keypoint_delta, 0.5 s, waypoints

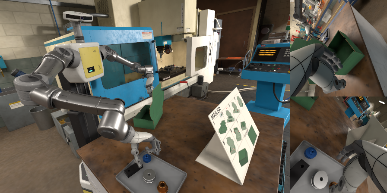R -29 446 441, 17 97 -17, 78 -3 63, 76, tips 11 5 134, 25 97 135, 7 97 135, -11 44 71. L 31 413 1104, 35 93 -13, 37 -1 93, 30, tips 15 -27 134, 25 -74 135, 6 -74 135, -11 -75 132. Base. Camera 1404, -3 36 93, 100 9 0

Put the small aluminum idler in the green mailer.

R497587489495501497504501501t500500500m500500500r500500500 L500500500502500505498500496t500500500i500500500m500501500 B500500500
